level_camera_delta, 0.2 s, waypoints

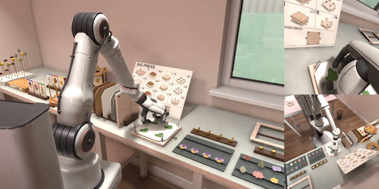R 57 642 1094, -1 99 15, 98 -2 20, 26, tips 23 34 155, 23 100 156, 9 62 105, -14 57 94, -30 56 85. Base. Camera 664, -1 39 92, 100 2 0

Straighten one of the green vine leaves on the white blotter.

R500501500501500499492t501506500i501495500m500500499r500500500l500501499 B500499500
